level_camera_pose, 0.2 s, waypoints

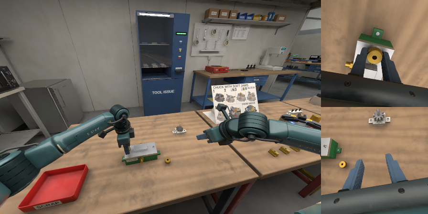R 195 336 367, -28 74 61, 91 0 42, 44. L -166 435 378, 1 100 0, -25 0 97, 28. Base. Camera 506, 0 46 89, 100 0 0
R549584342472574561591500542044 L459609345501600500475500597028 B500500500

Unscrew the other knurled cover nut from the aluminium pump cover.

L458609345501600499448502586000
